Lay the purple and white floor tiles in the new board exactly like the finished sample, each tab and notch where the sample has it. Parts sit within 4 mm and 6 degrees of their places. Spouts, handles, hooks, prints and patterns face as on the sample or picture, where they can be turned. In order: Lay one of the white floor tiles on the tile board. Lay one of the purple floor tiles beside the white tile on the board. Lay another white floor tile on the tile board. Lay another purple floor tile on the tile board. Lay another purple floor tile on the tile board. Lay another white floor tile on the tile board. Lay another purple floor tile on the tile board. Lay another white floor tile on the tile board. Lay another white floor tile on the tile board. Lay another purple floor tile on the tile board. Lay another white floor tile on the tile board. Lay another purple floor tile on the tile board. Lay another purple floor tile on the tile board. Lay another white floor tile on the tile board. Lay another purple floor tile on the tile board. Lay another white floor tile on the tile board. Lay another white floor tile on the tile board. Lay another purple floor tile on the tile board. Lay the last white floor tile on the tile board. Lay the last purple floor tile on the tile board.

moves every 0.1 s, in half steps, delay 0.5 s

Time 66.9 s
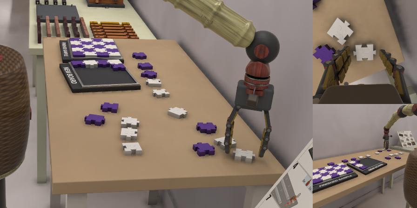C522 R569649562500600500597500478074e472543588

R496496502500500500480
hold
hold
hold
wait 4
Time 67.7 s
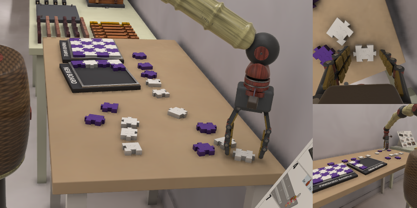C522 R569650562500600500598500478074e473544588

hold
R496496502500500500495
R496486502
R496468502
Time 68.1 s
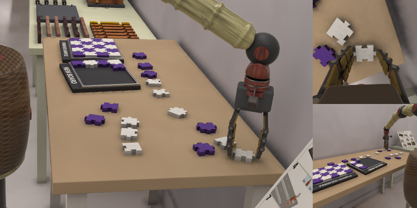C522 R569650562500600500598500478059e473544588

R490450510
R478442526500498500500
R459444553500494500500
R441454581500492500500
R425470601500490500500
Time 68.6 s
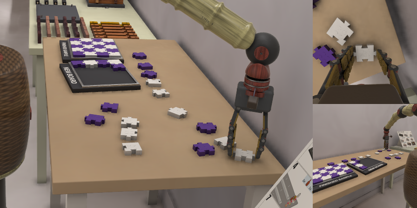C522 R569649562500600500598500478058e472543588

R419484607500488502500
R418494609500488502500
R419496609502488502500
R419498609502488502500
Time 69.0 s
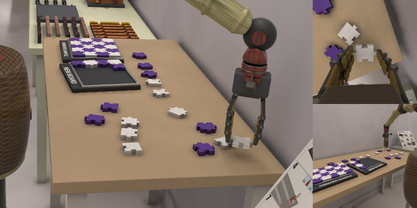C522 R564639569500600500598500481058e467527594

R419496609502488502500
R419496609500488502500
R419496609500488502500
R419494609500488502500
